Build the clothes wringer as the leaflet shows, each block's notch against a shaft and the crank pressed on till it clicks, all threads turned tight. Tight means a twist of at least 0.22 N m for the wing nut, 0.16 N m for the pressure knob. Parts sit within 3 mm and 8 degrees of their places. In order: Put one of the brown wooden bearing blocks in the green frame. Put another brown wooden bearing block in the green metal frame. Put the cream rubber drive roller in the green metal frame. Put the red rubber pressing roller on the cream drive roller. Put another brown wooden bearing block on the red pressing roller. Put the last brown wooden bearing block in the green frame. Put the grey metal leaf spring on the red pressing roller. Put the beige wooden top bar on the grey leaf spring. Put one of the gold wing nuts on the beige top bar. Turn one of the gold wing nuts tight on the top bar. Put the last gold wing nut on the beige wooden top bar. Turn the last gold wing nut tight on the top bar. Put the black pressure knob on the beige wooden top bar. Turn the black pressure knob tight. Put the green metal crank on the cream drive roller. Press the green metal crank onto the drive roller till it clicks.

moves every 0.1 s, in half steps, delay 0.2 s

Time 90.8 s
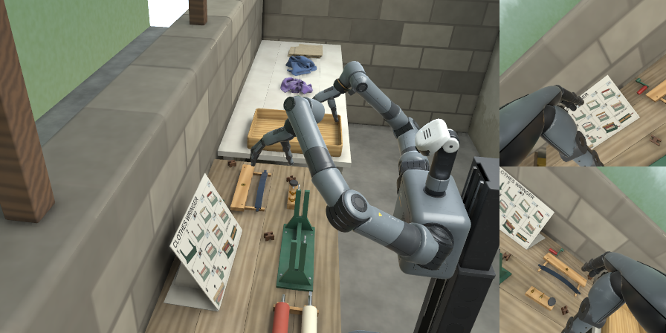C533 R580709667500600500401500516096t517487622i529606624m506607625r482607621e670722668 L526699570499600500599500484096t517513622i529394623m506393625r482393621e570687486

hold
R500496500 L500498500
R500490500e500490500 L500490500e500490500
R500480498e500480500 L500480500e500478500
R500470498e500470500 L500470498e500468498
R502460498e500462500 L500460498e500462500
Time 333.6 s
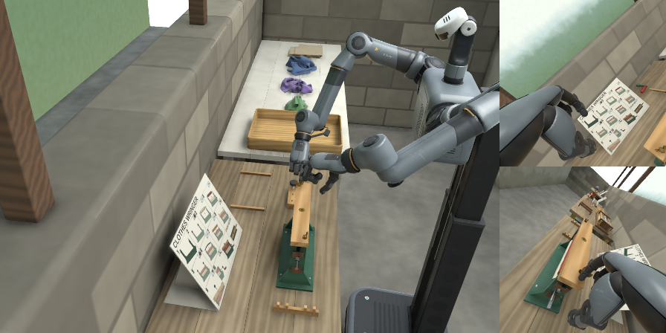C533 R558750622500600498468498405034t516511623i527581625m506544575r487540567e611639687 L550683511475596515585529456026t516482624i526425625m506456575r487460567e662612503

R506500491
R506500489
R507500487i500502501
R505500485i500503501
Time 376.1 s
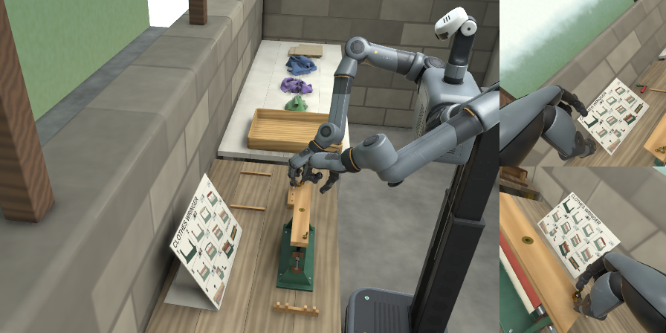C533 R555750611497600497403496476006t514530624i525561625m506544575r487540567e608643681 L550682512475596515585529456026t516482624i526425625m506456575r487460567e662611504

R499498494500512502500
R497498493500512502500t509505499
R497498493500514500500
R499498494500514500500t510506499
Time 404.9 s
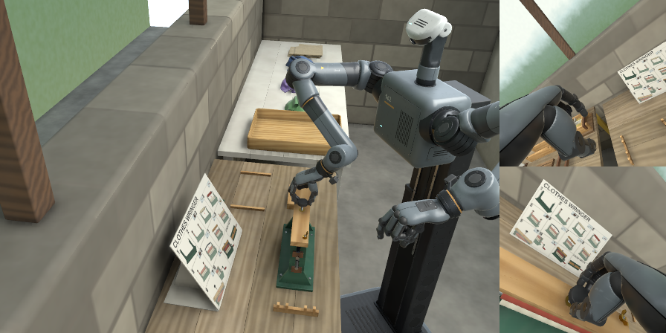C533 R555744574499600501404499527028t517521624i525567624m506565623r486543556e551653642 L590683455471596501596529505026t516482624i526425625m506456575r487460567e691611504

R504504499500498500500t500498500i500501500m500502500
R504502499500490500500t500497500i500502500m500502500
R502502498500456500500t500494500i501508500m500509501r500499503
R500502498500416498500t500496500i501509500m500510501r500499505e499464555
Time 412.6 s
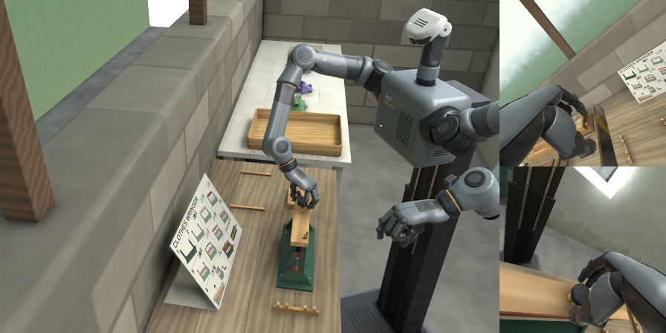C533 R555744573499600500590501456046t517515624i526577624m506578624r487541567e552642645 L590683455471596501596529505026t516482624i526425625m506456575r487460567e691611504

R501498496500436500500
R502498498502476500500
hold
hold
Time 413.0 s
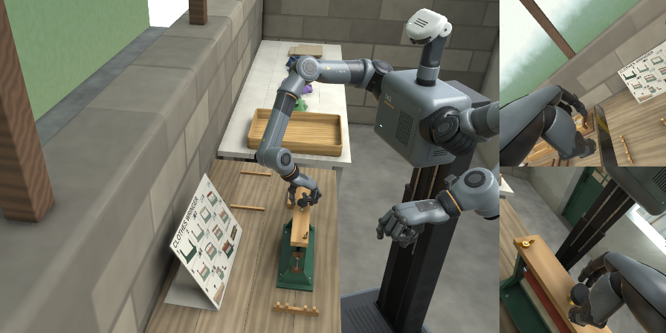C533 R555744573500600499597500522046t517515624i526577624m506578624r487541567e553646631 L590683455471596501596529505026t516482624i526425625m506456575r487460567e691611504

Rt500503500i500498500m500497500
R500502500500498498500t500509500i499492500m500492500
Rt500512500i499488500m500488500
R500500498500500500500t500502500i500498500m500498500
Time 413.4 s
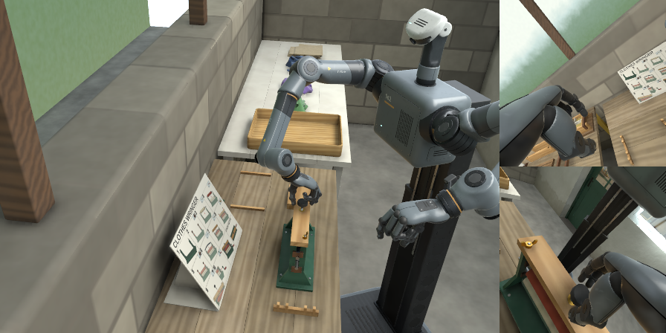C533 R555744573500600500597501524045t517516624i526577624m506577624r487541567e553646630 L590683455471596501596529505026t516482624i526425625m506456575r487460567e691611504

Rt500506498i500498499m500498499r500500499
R500500500500508500500t501517495i500494498m500494497r500500497
R500500500500546500500t502527492i499487497m500488496
R502500502500584502500r500500497e489484567
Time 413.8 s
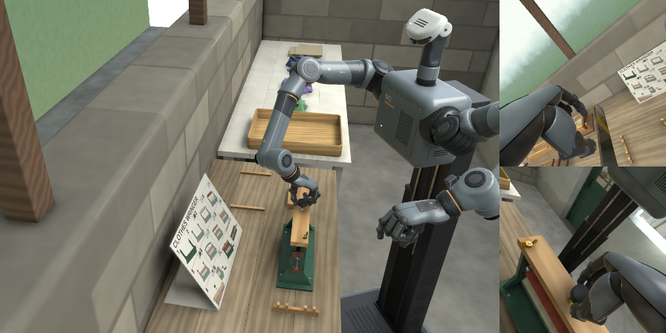C533 R555744573500600500597500525033t517522624i526571625m506571624r487541567e553646630 L590683455471596501596529505026t516482624i526425625m506456575r487460567e691611504

R504500503498604502500t503526492i499486497m500487496r500500497
R504500503498608502500r500500497
R502502502498608500500r500500497
R502502502498608500500t504527492r500500497
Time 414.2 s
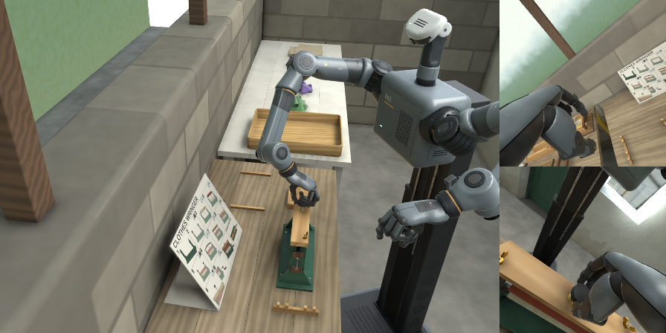C533 R555744573499600500596501473029t516524623i526570624m506570624r487541563e552644642 L589683455471596501596529505026t516482624i526425625m506456575r487460567e691611504

R502502502498610500500
R502502500500610502500r500501497
R500502500500608502500
R500500500498608502500
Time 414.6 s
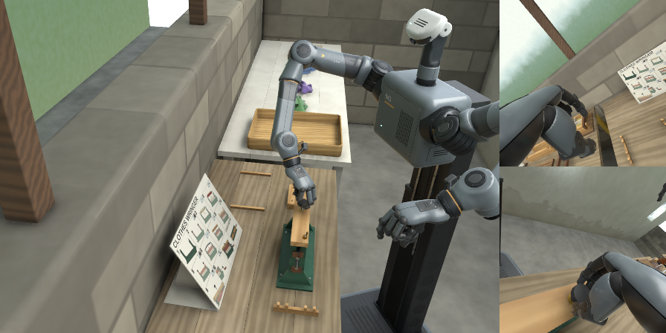C533 R555744573500600500545500411029t516524623i526570624m506570624r487541559e553640659 L590683455471596501596529505026t516482624i526425625m506456575r487460567e691611504

R500500500498608500500r500501499e501496496
R498500500500608500500e494520491
R498500500502610502500
R500500502502610502500
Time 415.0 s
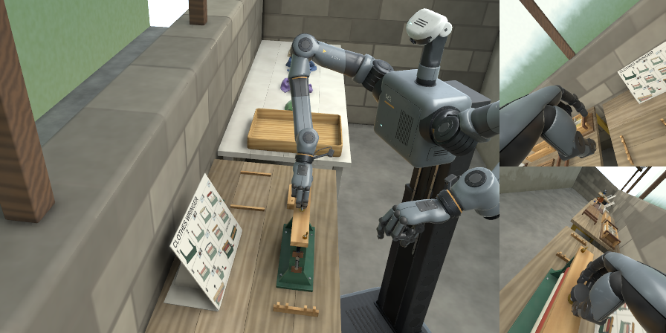C533 R555744573501600500466500406028t516525623i526570624m506570624r487542557e554636662 L590683455471596501596529505026t516482624i526425625m506456575r487460567e691611504

R500500502500608502500e485528432
R498500502500608500500
R498500502502608500500e495538422
R499500504502602500500
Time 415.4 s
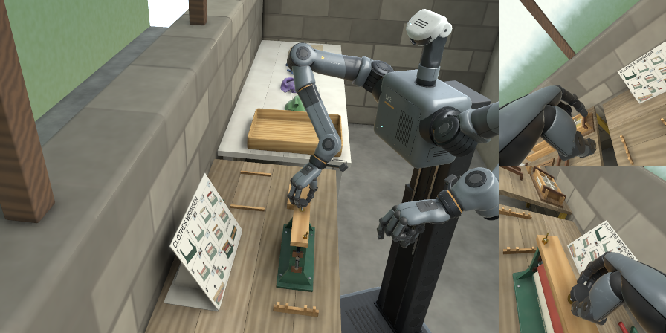C533 R555744573501600500408501461028t517525623i526570625m506570624r486542557e552643653 L590683455471596501596529505026t516482624i526425625m506456575r487460567e691611504

R501500504502564500500
R501500504502522500500
hold
hold
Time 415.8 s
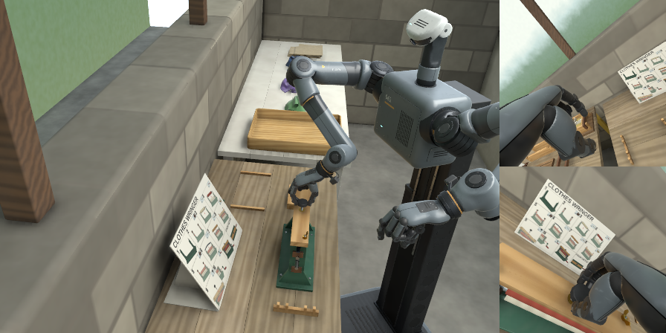C533 R555744573501600500404501527028t517525623i526570625m506570624r486542557e551651641 L590683454471596501596529505026t516482624i526425625m506456575r487460567e691611504

R502498502500500500500
hold
hold
hold
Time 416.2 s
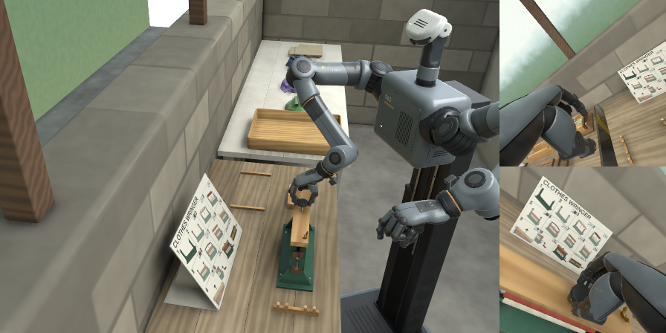C533 R555744573501600500404501529028t517525623i526570625m506570624r486542557e551651640 L590683455471596501596529505026t516482624i526425625m506456575r487460567e691611504

R502498502500500500500
hold
hold
hold
Rt503525492
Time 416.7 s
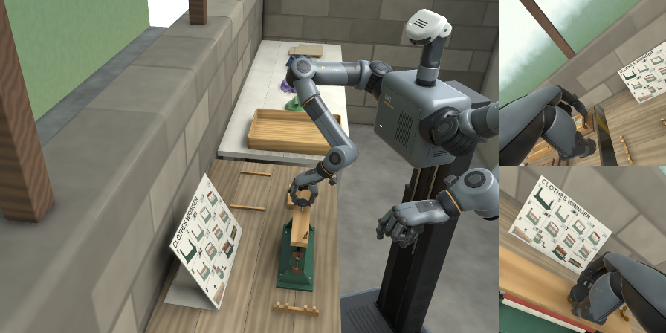C533 R555744573501600500405501530028t517525623i526570625m506570624r486542557e551652640 L590683455471596501596529505026t516482624i526425625m506456575r487460567e691611504

R501500504500496500500t501512497i499493498m500494498
Rt500499500i500501500m500500501
R499500504500496500500m500501500
Rt500499500i500501500m500502500
Rt500499500i500502500m500502499
R500500502500490500500t500498500i500503500m500504500
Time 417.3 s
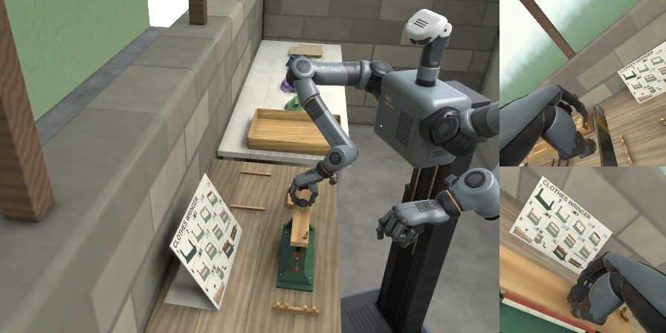C533 R555744574501600500404501529032t517523624i526572625m506571625r486542557e551651640 L590683455471596501596529505026t516482624i526425625m506456575r487460567e691611504

R500500500500454500500t499492500i501507500m500507500r500499504
R500500500500414500500t499492500i500505500m500505500r500498506e502468551
R500500502500394500500t499495500i500502500r500498507
R502498502498390498500t500499500r500499506e508460581
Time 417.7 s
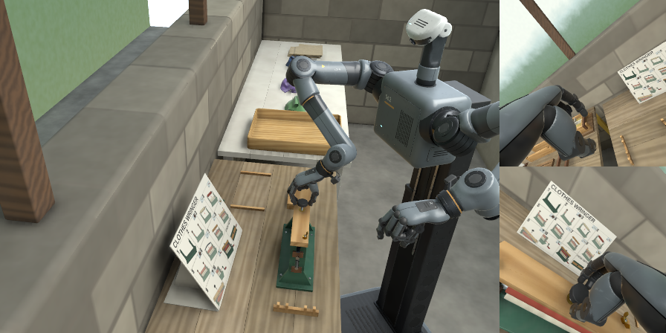C533 R555745574501600501401501514039t517520624i526575625m506575625r487542557e551650643 L590683455471596501596529505026t516482624i526425625m506456575r487460567e691611504

R502500502498390498500r500500504
R502500502498388498500e515470566
R500500500500388498500t500501500r500500501
R500500500500388500500r500500501
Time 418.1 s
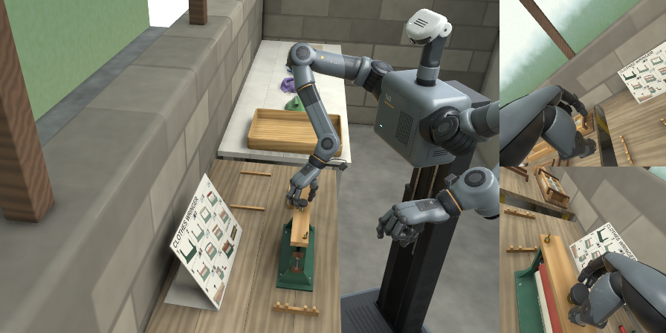C533 R555745574501600501420502440046t517515624i526578625m506578624r487540565e552642658 L590682455471596501596529505026t516482624i526425625m506456575r487460567e691611504

R500500502498388498500
R499500504498390498500
R500498502500390498500
R500500500500390498500e491508441
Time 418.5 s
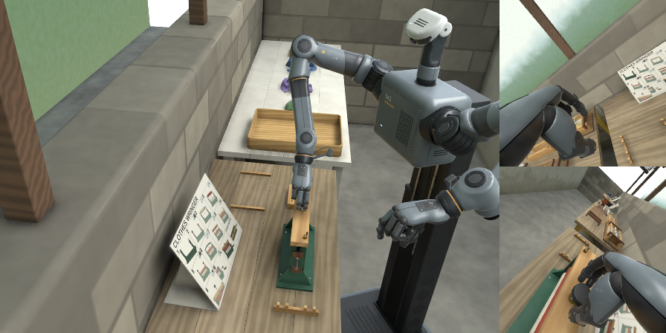C533 R555745573500600502490502400045t517515624i526578625m506578624r487540567e554637663 L590683455471596501596529505026t516482624i526425625m506456575r487460567e691611504

R498498498500388498500
R500500500502388498500e489534433
R500498500502390498500
R500500502502390498500
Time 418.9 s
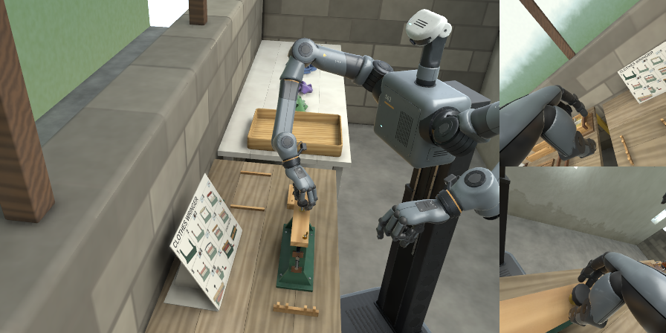C533 R555745573500600501566501425045t517516624i526578625m506578624r487540567e553638652 L590683455471596501596529505026t516482624i526425625m506456575r487460567e691612504

R500498500500390498500e504534417
R500498498500398500500
R500500500502436500500
R500498500502474500500
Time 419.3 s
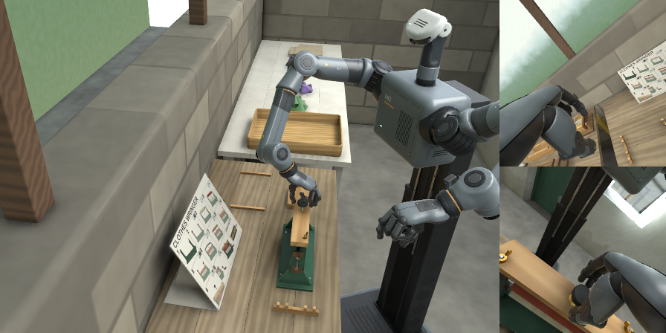C533 R555745573500600500600500497045t517516624i526578625m506578624r487540567e552645636 L590683455471596501596529505026t516482624i526425625m506456575r487460567e691611504

hold
hold
R498500500t500503500i500497500m500498500
Rt500509500i499492500m500492500
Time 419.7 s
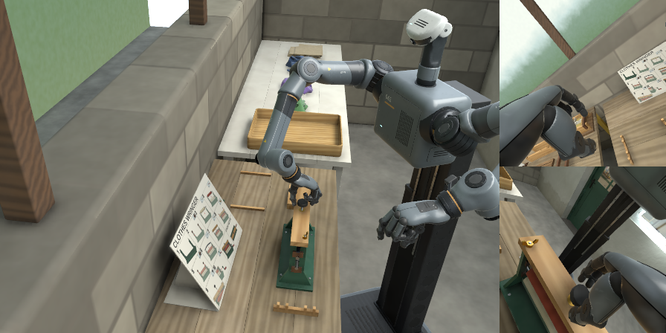C533 R555745573500600500596500526045t517516624i526578625m506578624r487540567e553646630 L590683455471596501596529505026t516482624i526425625m506456575r487460567e691611504

R500500498500502500500t500512500i499488500m500488500
R500500498t500503500i500499500m500499500
Rt501511498i500496499m500497499r500500498
R500500500500508500500t502521494i499491497m500493497r500500497
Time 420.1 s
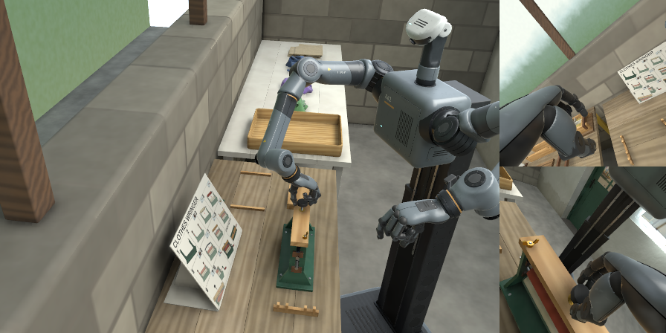C533 R555745573499600500597501526032t517522624i526571625m506571625r487540567e553647630 L590683455471596501596529505026t516482624i526425625m506456575r487460567e691611504

R500500502500540500500t503527491i499486496m500488495
R502500502500576500500m500489496r500500497
R504500503498594500500t503527491i499485496m500487496r500500497
R504500503498598500500i499485496
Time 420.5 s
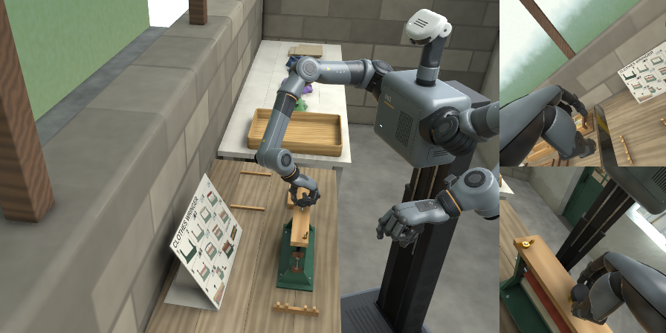C533 R555745573499600500599501513029t516525623i526570624m506570624r487540564e553646633 L590683455471596501596529505026t516482624i526425625m506456575r487460567e691611504

R502500502498598500500r500500497
R502500502500598502500
R502500500500598502500
R502500500498598502500t505527491r500501497
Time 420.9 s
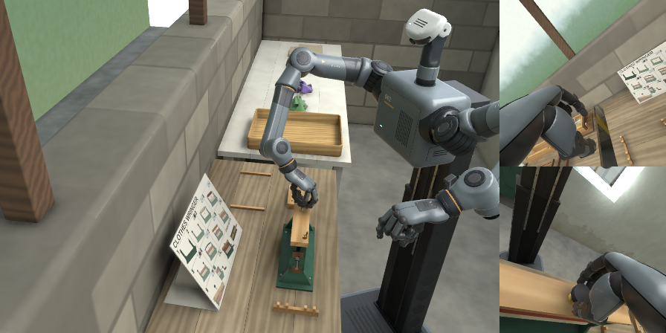C533 R555745573500600500583500444028t515525623i526570624m506570624r487540561e551644650 L590683455471596501596529505026t516482624i526425625m506456575r487460567e691611504

R502500502498598502500
R500500500498598502500
R500500500500598502500
R500500500500596502500r500501499
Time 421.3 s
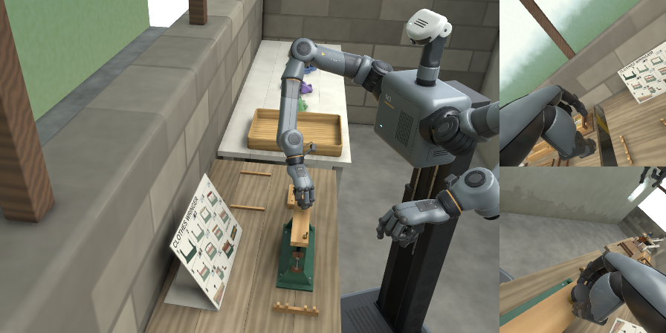C533 R555745573500600501524501403028t515525623i526570624m506570624r487541558e554639662 L590683455471596501596529505026t516482624i526425625m506456575r487460567e691611504

R500498498498596502500e496512491
R498500500500598502500e487542495
R498500502502598500500
R500500502502598500500e486532446
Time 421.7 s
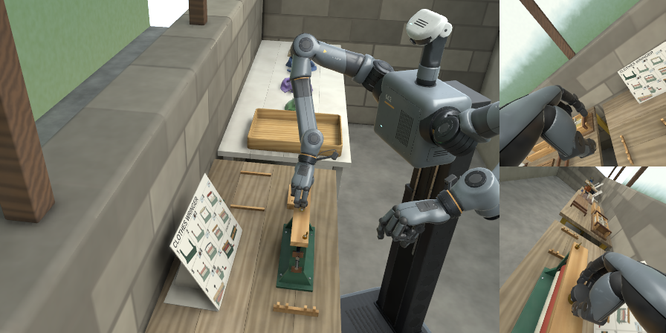C533 R555745573500600500453500412028t516524623i526569624m506570624r487542556e554636661 L590683455471596501596529505026t516482624i526425625m506456575r487460567e691611504

R500500500500598502500
R500500502500598502500e494534427
R500500502500598500500
R500500502502592500500e497534440
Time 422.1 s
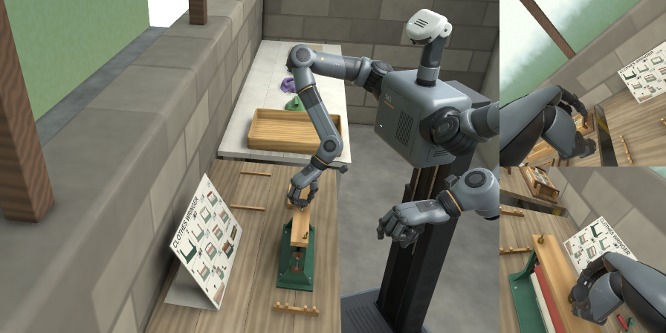C533 R555745573501600500406501467028t516525623i526570624m506570624r486542556e551645652 L590683455471596501596529505026t516482624i526425625m506456575r487460567e691611504

R501500504502558500500
hold
hold
hold
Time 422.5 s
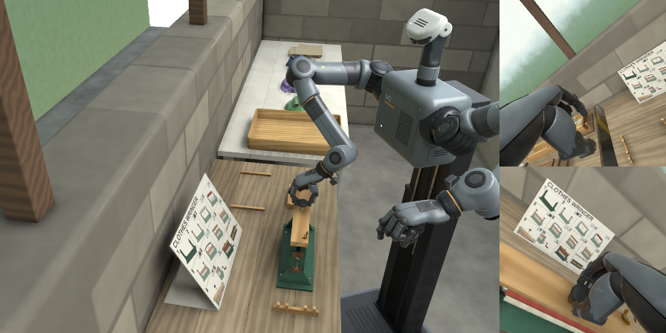C533 R555745573501600500404501527028t517525623i526570624m506570624r486542556e551651640 L590683454471596501596529505026t516482624i526425625m506456575r487460567e691611504

R501500504500500500500
hold
hold
hold
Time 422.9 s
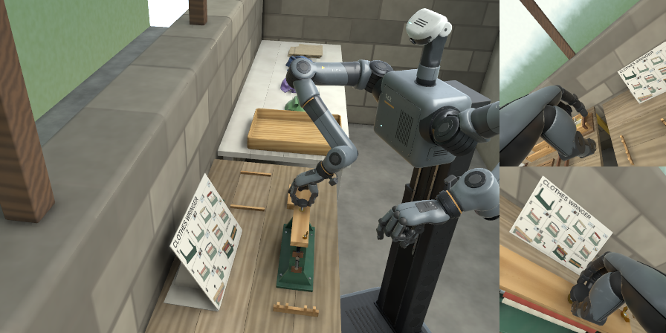C533 R555745573501600501404500529028t517525623i526570624m506569624r486542556e551652640 L590683455471596501596529505026t516482624i526425625m506456575r487460567e691611504

Rt503523493i499487497m500489496
Rt501510498i500495499m500495499
R499500504500496500500t500499500i500501500m500501500
Ri500501500
Rt500499500i500502500m500502500
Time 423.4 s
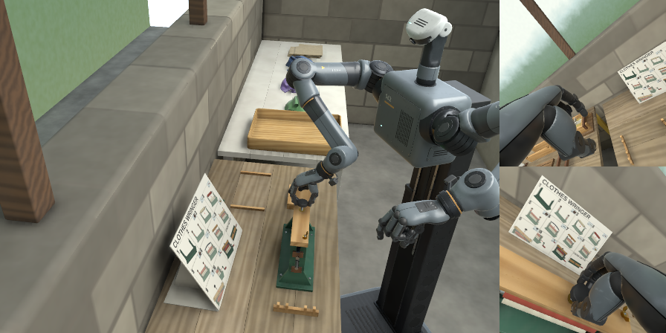C533 R555745573501600501404500529029t517524623i526570625m506570624r486542556e551652640 L590683455471596501596529505026t516482624i526425625m506456575r487460567e691611504

R500500502500492500500t499499500i500502500m500502500
R500500502500458500500t499496500i500504500m500505500r500500501
R498498500500422500500t499492500i501507500m500506500r500499505e501468547
R500498500500404498500i500505500
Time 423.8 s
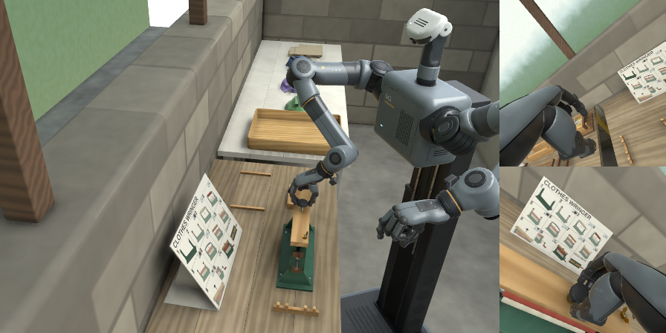C533 R555745574501600501404500526034t517522623i526573625m506572624r486542556e551652640 L590683455471596501596529505026t516482624i526425625m506456575r487460567e691611504

R502498502498400498500t500496500i500502500r500499505e506460575
R502500502498400498500t501500500m500501500r500499505
R502500502500400500500t500501500r500499505e514472566
R502500502500398500500t500501500
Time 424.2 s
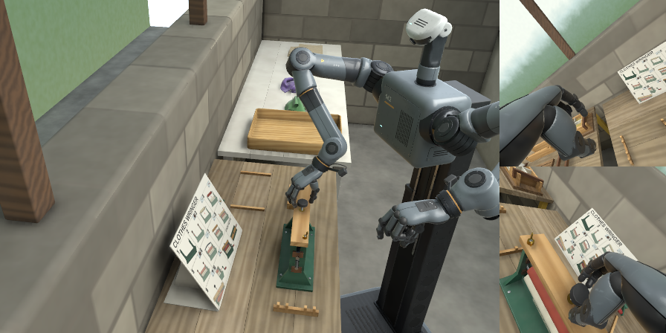C533 R555745574501600501407501464047t516515623i526579625m506577624r487541561e551644652 L590683455471596501596529505026t516482624i526425625m506456575r487460567e691611504

R500498500498398498500r500500502
R500500500498400498500
R500500502500400498500
R500500502500400498500
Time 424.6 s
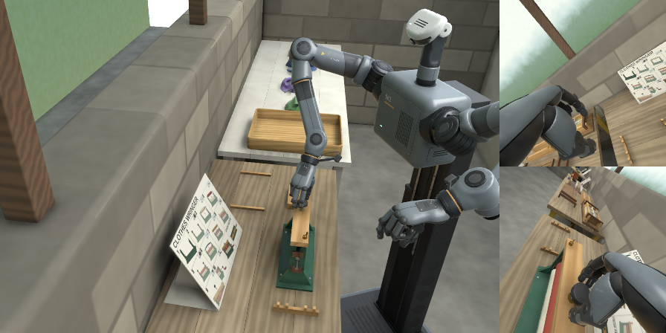C533 R555745573500600502456502410046t517515623i526578625m506578625r487540566e554639664 L590683455471596501596529505026t516482624i526425625m506456575r487460567e691611504

R500498500500400498500e493496462
R500498500500400498500
R500500502500398498500
R500500502500398498500
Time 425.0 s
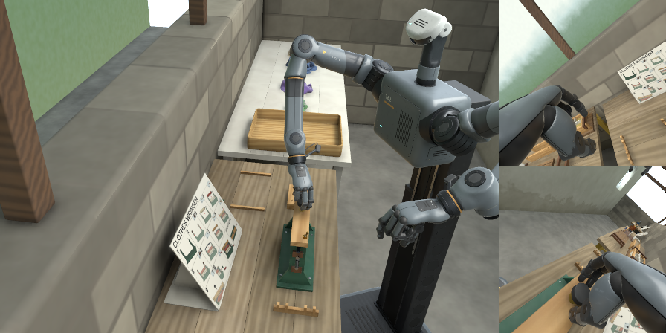C533 R555745573500600501528501404046t517515623i526578625m506578625r487540566e554636659 L590683455471596501596529505026t516482624i526425625m506456575r487460567e691611504

R500500500500400498500e492530435
R500500500502400498500
R500500500502400498500
R500498498500400500500
